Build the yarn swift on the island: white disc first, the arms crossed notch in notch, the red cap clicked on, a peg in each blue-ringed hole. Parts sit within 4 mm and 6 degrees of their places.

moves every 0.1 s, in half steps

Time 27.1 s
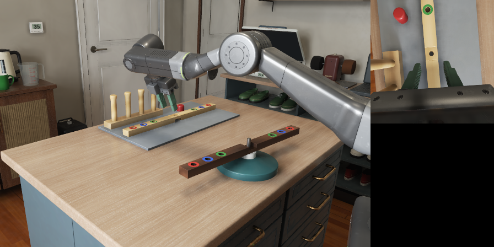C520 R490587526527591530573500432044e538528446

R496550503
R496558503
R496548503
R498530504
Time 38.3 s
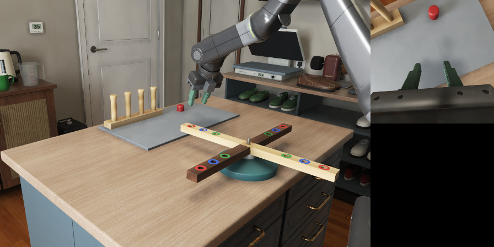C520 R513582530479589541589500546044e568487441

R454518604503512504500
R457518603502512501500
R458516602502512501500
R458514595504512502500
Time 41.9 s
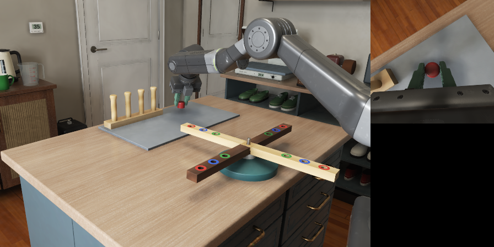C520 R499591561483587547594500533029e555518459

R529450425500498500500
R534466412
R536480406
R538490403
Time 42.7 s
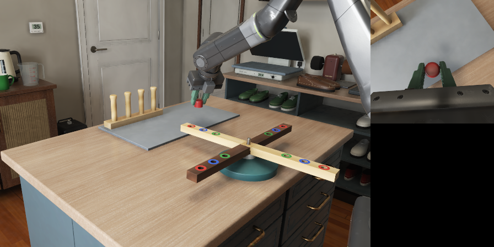C520 R515580519482586548594500535029e570480432

R539500401498498499500
R539498401
R538498403
R538500403
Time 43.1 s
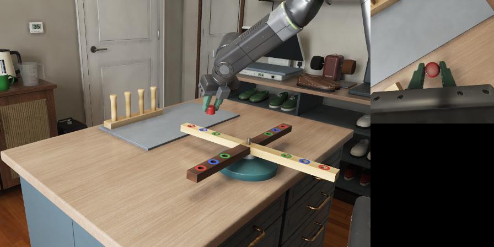C520 R523578499482586547593500536029e579470419

R538500403498498499500
R538498403
R540498404
R540498404
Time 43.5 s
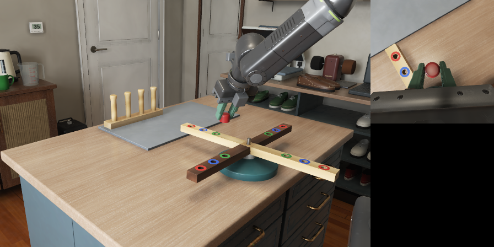C520 R533577474482586547593500537029e589463406

R538498403498498499500
R536498406
R534500412
R526500433
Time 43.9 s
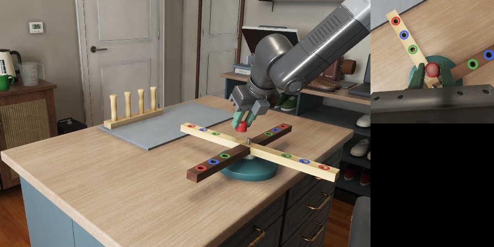C520 R541576453481586547593500538029e601458395

R516500457
R507502481
R501504498
hold
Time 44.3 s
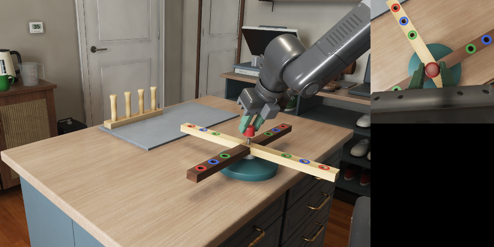C520 R544576446481587546593500537029e605458392

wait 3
R499502502
hold
hold
R498502504
hold
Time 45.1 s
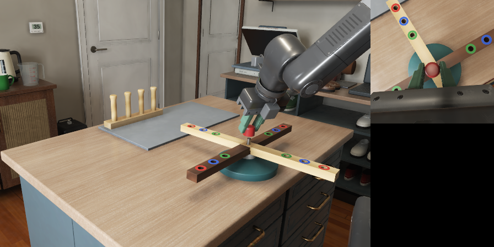C520 R544576446481587546593500537029e606458392

hold
R501508503
R501512503
R500518504
R500524504
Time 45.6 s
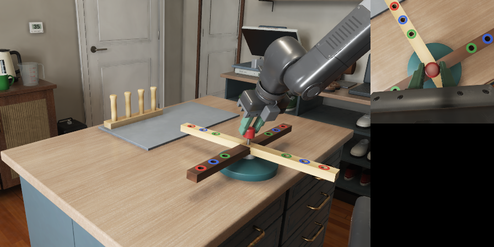C520 R544578446482587546593500537029e604458393

R498526504
R498526504
R497524505
R497520505
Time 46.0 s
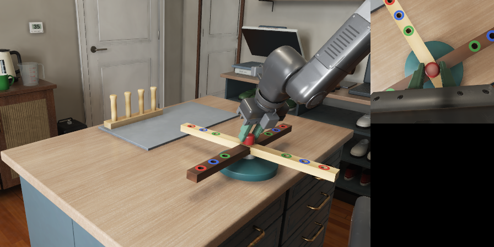C520 R544582446482587546593500537029e600459395

R495526506
R494532508
hold
hold
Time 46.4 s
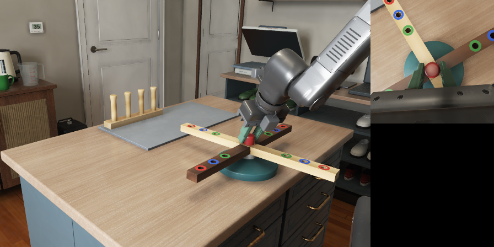C520 R544583447481586547593500537029e598459396

R495526506
hold
R498504504500500500500
hold
hold
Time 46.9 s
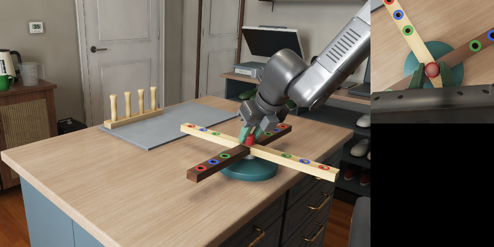C520 R544583447481586548593499537029e599459395

hold
hold
hold
R497502505
R497498505
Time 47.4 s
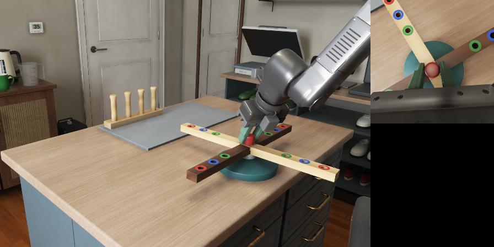C520 R544583447481586547593500537029e599459396

hold
hold
R498498504500500500515
hold
hold
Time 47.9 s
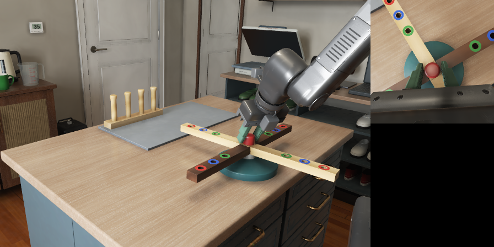C520 R544582447481586548593500537043e599459395

hold
hold
hold
R498504504
R497498505
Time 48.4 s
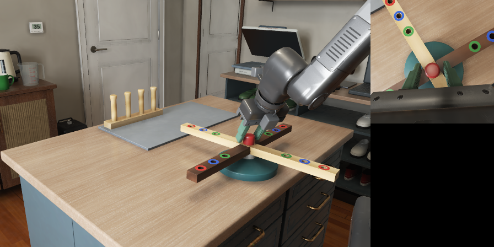C520 R544582447481586548593500537044e599459395

R488474516
R474450530500498500494
R454450549500496500500
R437466567500496500500
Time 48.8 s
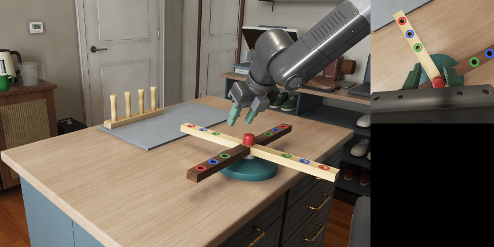C520 R537572454480586547592500539042e602458394

R427482578500496500500
R425492582500496500500
R425500582502496501500
R425504582502496501500
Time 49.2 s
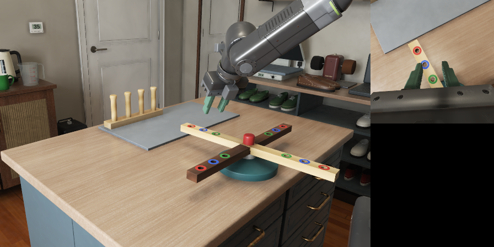C520 R521570471479586547591500542038e589462403

R425506582502494501500
R425508582
R427510582502496501500
R425510582502494501500
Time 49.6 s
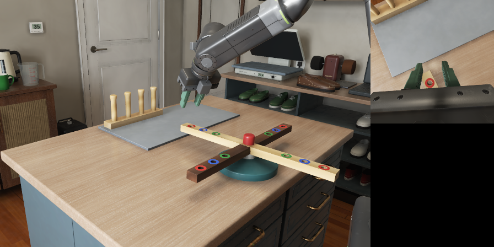C520 R504572489477586546589500545038e575470413

R426508580
R426508580502496501500
R425508582502494501500
R425510582
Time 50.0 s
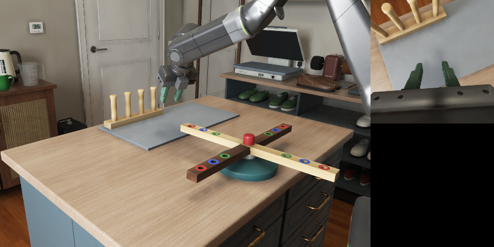C520 R488573506475585546588500548038e563481424

R425510582500496500500
R425508582502494501500
R426508580501494503500
R430508575501496503500
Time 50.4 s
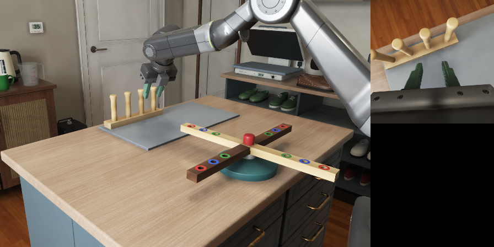C520 R472575523473585545586500551038e551497435

R445506560
R462504542502498501500
R480502524
hold
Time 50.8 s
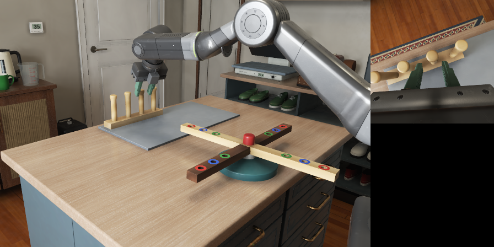C520 R465575530473585545585500552038e544510441

hold
hold
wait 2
R497504505
hold
